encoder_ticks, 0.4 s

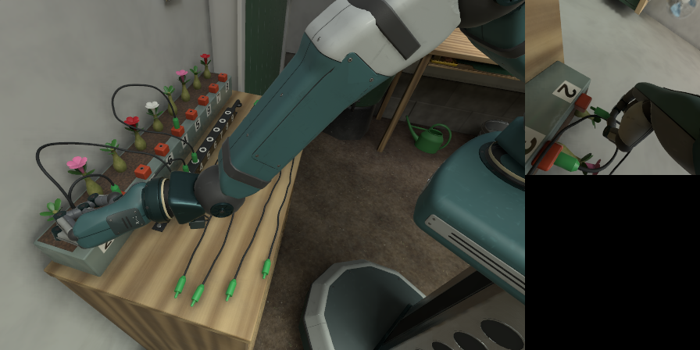R joints -59 54 91 -49 -78, 473 636 988, 90 37 -22, -35 93 10, 0, tips 18 40 106, 19 51 108, 6 45 62. Torso joints 657. Base. Camera 112 580 1335, 50 -47 -72, -64 -77 6
1374,2663,3088,1494,1164,0,18,40,106,19,51,108,6,45,62,657,0,0,2048

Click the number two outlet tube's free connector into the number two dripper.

1374,2676,3082,1486,1164,0,18,45,103,20,44,104,6,45,62,657,0,0,2048
